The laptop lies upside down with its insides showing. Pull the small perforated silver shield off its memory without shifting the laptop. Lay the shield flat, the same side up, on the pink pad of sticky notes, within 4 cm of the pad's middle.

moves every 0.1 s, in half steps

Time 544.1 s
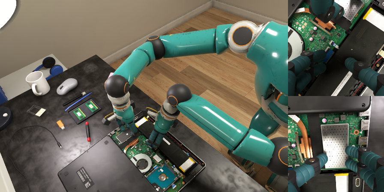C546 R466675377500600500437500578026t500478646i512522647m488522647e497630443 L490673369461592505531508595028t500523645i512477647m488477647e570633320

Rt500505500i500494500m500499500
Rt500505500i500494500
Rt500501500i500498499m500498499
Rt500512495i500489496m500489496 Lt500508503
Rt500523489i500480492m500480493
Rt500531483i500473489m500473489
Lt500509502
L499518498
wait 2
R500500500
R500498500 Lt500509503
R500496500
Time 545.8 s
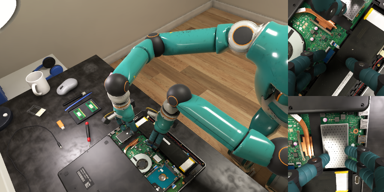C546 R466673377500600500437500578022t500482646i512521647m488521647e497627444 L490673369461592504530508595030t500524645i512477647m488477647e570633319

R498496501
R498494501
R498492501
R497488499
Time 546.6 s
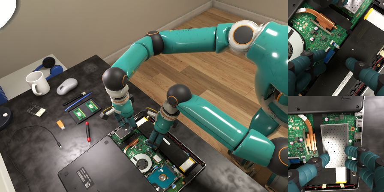C546 R466668378500600500437500578022t500482646i512521647m488521647e496624444 L490673369461592504530508595030t500524645i512477647m488477647e570633319

R498496501
Lt500508502
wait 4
R496502499 Lt500508502
hold
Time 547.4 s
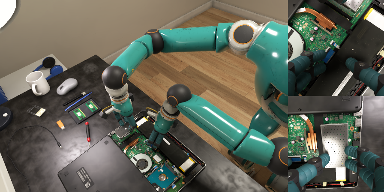C546 R466666378500600500437500578022t500482646i512521647m488521647e496623444 L490673369461592504530508595030t500524645i512477647m488477647e570633320

hold
hold
R498496511499508504500 L500508500t500510502i500498500m500498500
R494490525498518507500 L502498499
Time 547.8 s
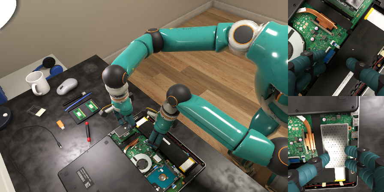C546 R465665379498600500440499580022t500482646i512521647m488521647e496623445 L490673368462592504530508595032t500526646i512476647m488476647e570633320

R489484550497526510500 L504484501
R487480574498532511500 L506468500t500510501i500496500m500496500
R485482594498534513500 L508460499t500508499i500489500m500489500
R482488603498532513500 L514460497t500504499
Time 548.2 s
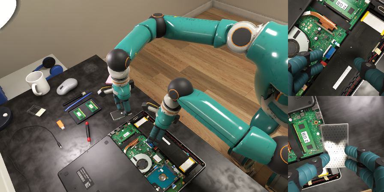C546 R463662393490600499458497591022t500482646i512521647m488521647e502615459 L491668368462592503530509595047t500537647i512472647m488472647e569630319

R479492606498530511500 L518464496t500500499
R479494606497528510500 L519464494
R481496606497528510500 L523468494
R481498606498528511500e568372515 L528470495
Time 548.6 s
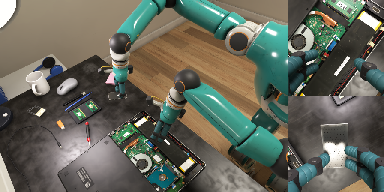C546 R458661416482598500479496598022t500482646i512521647m488521647e515591473 L496660367461592503530509595055t500537646i512465647m488465647e570627315

R478500604498528511500e560400503 L529474492
R479502606498528511500e551428502 L529478492
R479506606498530513500 L532480494
R480510602498532513500 L534482495e507510483
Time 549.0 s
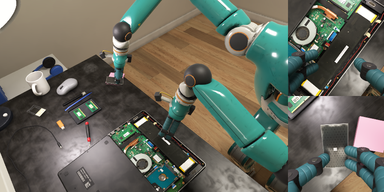C546 R453662442472596504504497600022t500482646i512521647m488521647e526574473 L503654365461592503530509595055t500537646i512465647m488465647e571627310

R483512586498530511500 L532484494e507508483
R487514568499526509500 L527488493e506494479
R492510545499520509500 L521492495e505484477
R495508529500516506500 L516494497e504486482
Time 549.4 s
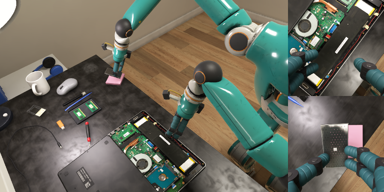C546 R450664455467594507522500598022t500482646i512521647m488521647e529571473 L509652364461592503530510595055t500537646i512465647m488465647e572627306

R499506515 L508496499e503494490
L502500499e501500497
Le501500497
hold
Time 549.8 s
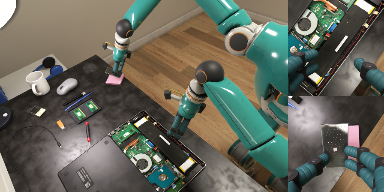C546 R450664456467594508524500597022t500482646i512521647m488521647e529571473 L510652364462592503530509595055t500537646i512465647m488465647e572626305

hold
hold
hold
R500498500
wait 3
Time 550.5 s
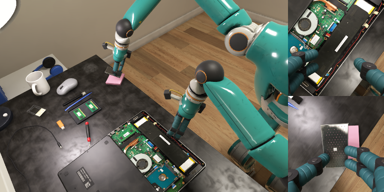C546 R450664456467594509524500597022t500482646i512521647m488521647e529571473 L510652364462592503530509595055t500537646i512465647m488465647e572625305

R494510508497502491500
R489518516495502480500
R487524517493500473500
R488524515492500471500
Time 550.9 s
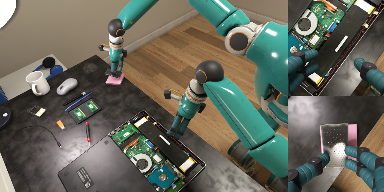C546 R448668459481598505525500597022t500482646i512521647m488521647e525577475 L510652364462592503530509595055t500537646i512465647m488465647e572625305

R491522511492500471500
R494522508493500473500
R497524503495500479500
R498524501498500488500
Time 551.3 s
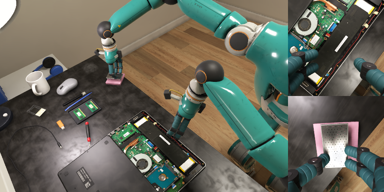C546 R447673460499600500525500597022t500482646i512521647m488521647e518589475 L510652364462592503530509595055t500537646i512465647m488465647e572625305

R498520501
R501514502500500500500
R501508502
hold
R500506500
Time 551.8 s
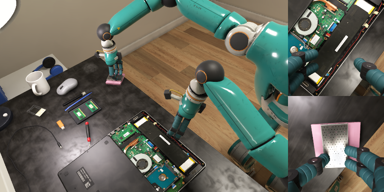C546 R447675460500600500525500597022t500482646i512521647m488521647e516592475 L510652364462592503530509595055t500537646i512465647m488465647e572625305

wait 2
R500504500
R500502500m500474489
Rt500523488i500480492m500480492
Rt500508496i500492497m500492497
Rt500496499i500500499m500500499
Rt500494500i500502499m500502500
hold
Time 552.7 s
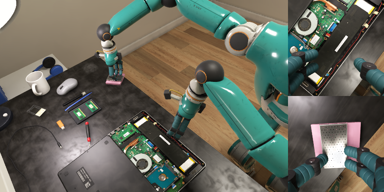C546 R447675460500600500525500597026t500478645i512521646m488521646e516592475 L510652364462592503530509595055t500537646i512465647m488465647e572625305

R500498500i500503500
R500486500i500501500m500501500
R502470499501500502500t500495500i500504500m500504500
R506450500501500508500t500488500i500512500m500513500
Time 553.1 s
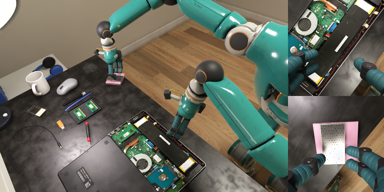C546 R447672460499600500525500597031t500475645i512523646m488523647e517590475 L510652364462592503530509595055t500537646i512465647m488465647e572625305

R510438499503500516500t500488500i500513500m500513500
R516436497506500525500
R520444495508500529500
R520458495508500529500
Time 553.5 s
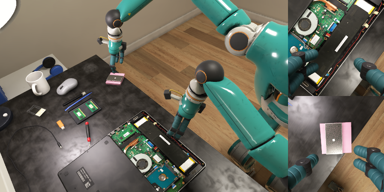C546 R451658460480598505524500597055t500464645i512536646m488536647e528574474 L510652364462592503530509595055t500537646i512465647m488465647e572625305

R516472497506500525500e547450497
R512482498505500520500
R508488499503500516500
R506494498
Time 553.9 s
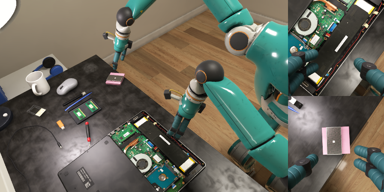C546 R453654459467594508524500597055t500463645i512536646m488536647e536565473 L510652364462592503530509595055t500537646i512465647m488465647e572625305

hold
L500500500
hold
hold
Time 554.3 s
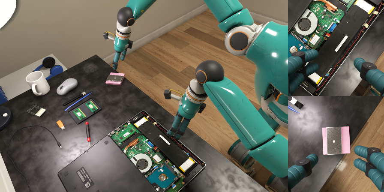C546 R453654459466594509524500597055t500463645i512536646m488536647e536565473 L510652364462592503530509595055t500537646i512465647m488465647e572625305

hold
hold
hold
hold
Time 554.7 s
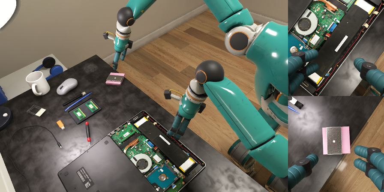C546 R453654459466594508524500597055t500463645i512536646m488536647e536565473 L510652364462592503530509595055t500537646i512465647m488465647e572625305

hold
hold
hold
hold
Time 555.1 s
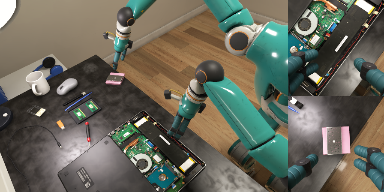C546 R453654459466594508524500597055t500463645i512536646m488536647e536565473 L510652364462592503530509595055t500537646i512465647m488465647e572625305

done
